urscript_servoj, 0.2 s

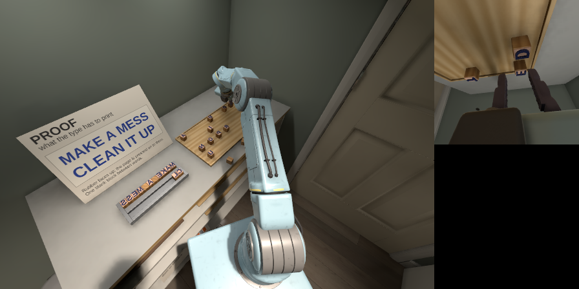R joints 15 59 14 56 -54 64 -131, 767 -168 70, 20 -32 -92, 84 55 -1, 34. Torso joints 460. Head -18 49. Camera 14 160 645, 63 -21 -75, -31 -95 0
servoj([0.2624, 1.0340, 0.2504, 0.9845, -0.9367, 1.1240, -2.2948])
rq_move(135)
set_torso([0.460])
set_head([-0.3196, 0.8512])

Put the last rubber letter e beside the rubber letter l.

servoj([0.2588, 1.1198, 0.2379, 0.8028, -0.9490, 1.1838, -2.3890])
